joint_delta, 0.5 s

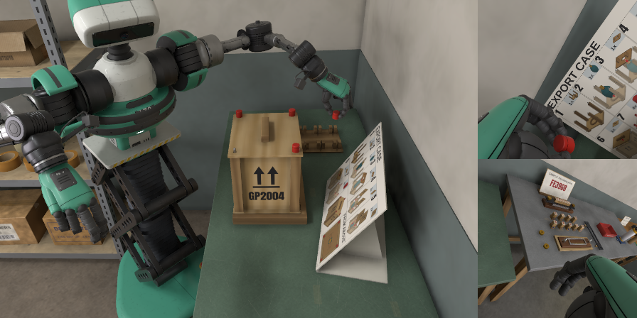R joints 102 81 -76 114 -101 77 -146, 486 -334 375, 0 0 -100, 100 0 0, 40, tips 15 19 124, 24 74 125, 6 74 125, -10 40 66, -21 40 59. L joints 117 84 -104 111 57 -83 48, 478 464 309, -11 23 -97, -90 -44 -1, 13, tips 15 -33 124, 24 -63 125, 6 -59 125, -10 -42 56, -22 -42 51. Torso joints 269. Base. Camera 1110 -461 899, -64 52 -57, 66 75 -6

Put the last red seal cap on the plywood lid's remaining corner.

R501499501498501501499499t500500500i500500500m500500500r500500500l500500500 L574401462643566319757487t501490497i499506498m500504498r500500500l500500500 T499
